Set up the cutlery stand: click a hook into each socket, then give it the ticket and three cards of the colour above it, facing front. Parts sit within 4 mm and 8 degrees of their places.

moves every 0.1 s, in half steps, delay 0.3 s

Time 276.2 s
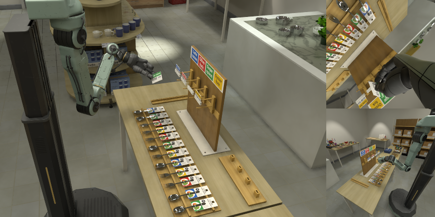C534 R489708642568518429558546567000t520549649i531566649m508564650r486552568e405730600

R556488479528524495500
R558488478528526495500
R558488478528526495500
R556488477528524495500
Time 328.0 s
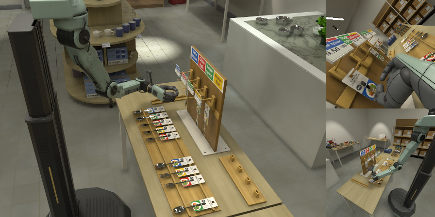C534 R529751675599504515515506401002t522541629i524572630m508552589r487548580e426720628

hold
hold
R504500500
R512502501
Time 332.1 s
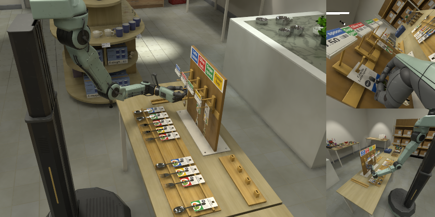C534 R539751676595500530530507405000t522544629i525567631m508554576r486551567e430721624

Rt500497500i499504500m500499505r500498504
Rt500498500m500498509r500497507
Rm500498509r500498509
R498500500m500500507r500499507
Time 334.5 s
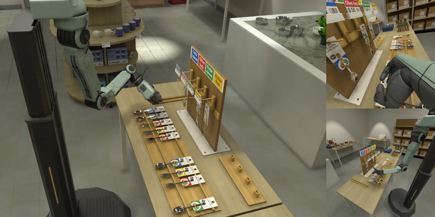C534 R500766674564572526528509405002t522541629i524572631m508552589r487548580e414728611

R508548503483498534500
R506548503483500534500
R504544502483500534500
R498538498483500534500
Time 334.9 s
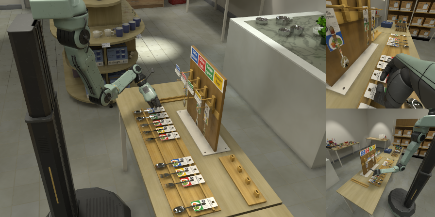C534 R499777674544588517527505404002t522541629i524572631m508552589r487548580e420725618

R479518488485502536500
R462500479489502533500
R464506479494502523500
R476520484497502514500
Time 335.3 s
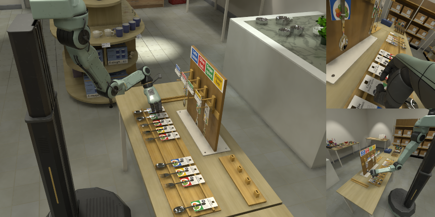C534 R498787673520598504527498404002t522541629i524572631m508552589r487548580e429719628

R489518491
hold
hold
hold
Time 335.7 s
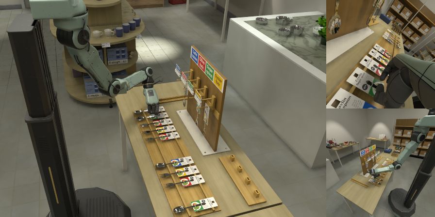C534 R490790669502600498525498403002t522541629i524572631m508552589r487548580e431719629

hold
hold
R500518500
R500532500
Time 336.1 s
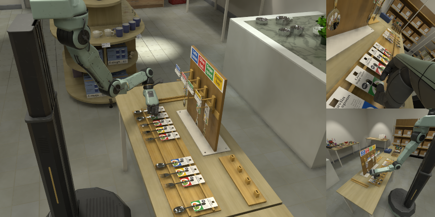C534 R490791669501600498525498403002t522541629i524572631m508552589r487548580e431719629

R500528500
R500516500500500500500t500502500i500498500
R498510500t500505500i501495500
hold
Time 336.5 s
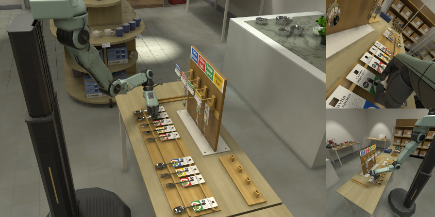C534 R490794669501600498525498403002t522541629i524572631m508552589r487548580e431718629

R500504500t500499500i500495500
Ri500495500
Rt500501499i500499499
Rt500504498i500499499m500500498r500500498
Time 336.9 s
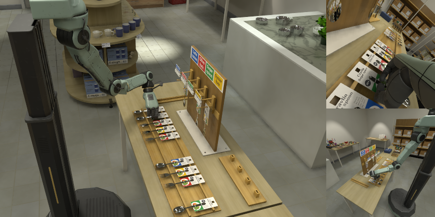C534 R490796669501600498525498403000t522544629i525568630m508552589r487548580e432718630

Rt501507497i501497498m500500496r500500496
R500502500
R500496500m500500496r500500496
R500486498m500500496r500500497
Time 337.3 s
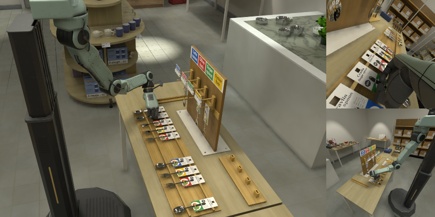C534 R490797669501600498525498403000t522543628i525567630m508552589r487548579e432718630

R506460495502500496500i500495498m500500496r500500497
R511440493503500492500m500500496r500501497
R525446486504500482500
R538460478507500471500m500500496r500501497
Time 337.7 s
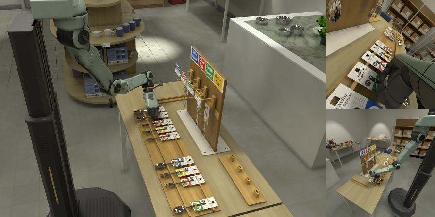C534 R490795669501600498525498403000t522543628i525567630m508552584r487549574e431718629

R548470473511500465500
R552476473511500463500m500501497r500501497
R550476471511500463500
R550476473510500461500
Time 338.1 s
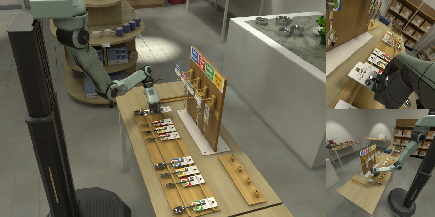C534 R496784666514599502525498403000t522543628i525567631m508552579r487550571e428722623

R550478473510500461500m500501499r500501499
R550478471513500463500
R545476468513500463500
R539474462510500461500
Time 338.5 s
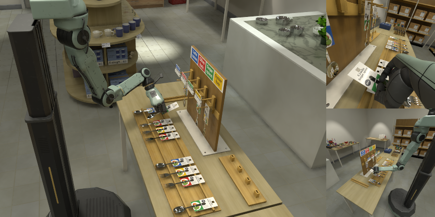C534 R509778661541591511525500403000t522543628i525567631m508553576r486551568e423726614

R528472453510500461500
R519470448512502461500
R513468443512502461500
R513468441510502461500
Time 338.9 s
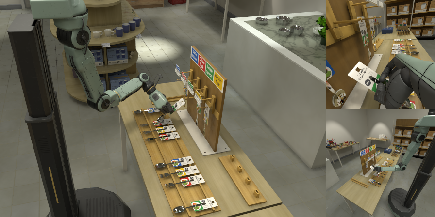C534 R520772654564575518525502403000t522543628i525567631m508554576r486551567e418729606

R513468441511502463500
R513468441513502463500
R513470441512502461500
R513470443510504461500
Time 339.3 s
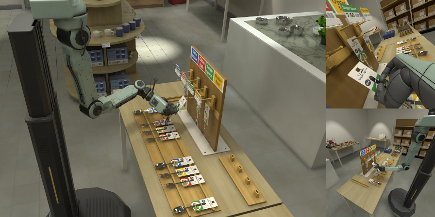C534 R524764642582551524525504403000t522543628i525567631m508554576r486551567e410731595

R513470443511504463500
R515470444511502465500
R524476458509502471500
R532484475506502479500
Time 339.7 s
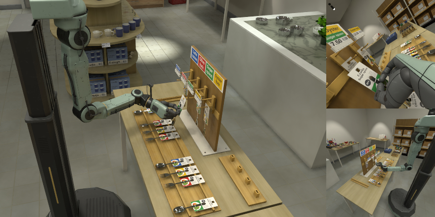C534 R528756629594524526525505403000t522543628i525567631m508554576r486551567e403731587

R531492493503502490500
R524496502502502496500
R512498503
hold
